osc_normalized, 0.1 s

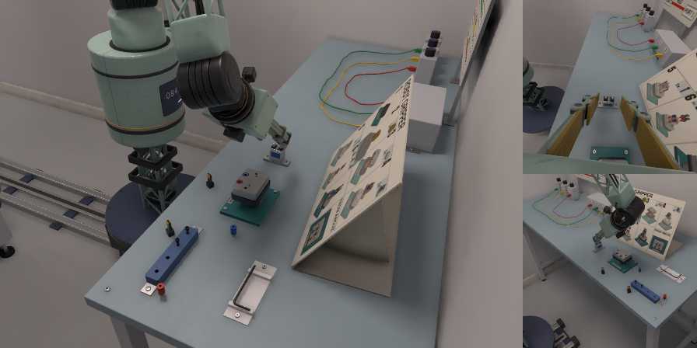R 621 -268 106, 5 71 -70, 100 -8 0, 56. Camera 928 -1038 629, -31 73 -61, 91 41 2

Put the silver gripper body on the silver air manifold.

[0.002, 0.009, -0.007, -0.002, 0.004, 0.021, 0.37]
